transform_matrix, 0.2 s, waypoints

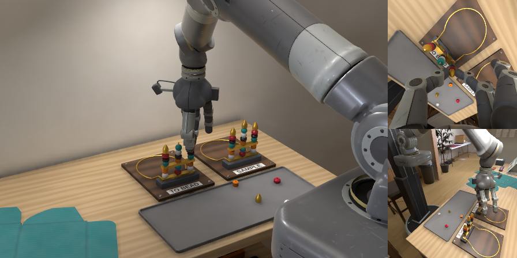R 711 -161 122, 0 0 -100, 63 -78 0, 10, tips 0 -18 175, 30 95 176, 0 15 178, -30 95 176. Camera -307 724 782, 68 -60 -42, -65 -76 3
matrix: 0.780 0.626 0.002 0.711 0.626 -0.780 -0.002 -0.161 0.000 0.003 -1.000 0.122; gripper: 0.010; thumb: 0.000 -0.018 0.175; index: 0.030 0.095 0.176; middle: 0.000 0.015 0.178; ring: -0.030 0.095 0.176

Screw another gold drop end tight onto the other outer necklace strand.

matrix: 0.778 0.629 0.002 0.712 0.629 -0.778 -0.003 -0.161 0.000 0.003 -1.000 0.123; gripper: 0.000; thumb: 0.000 -0.012 0.173; middle: 0.000 0.004 0.173; ring: -0.030 0.094 0.176
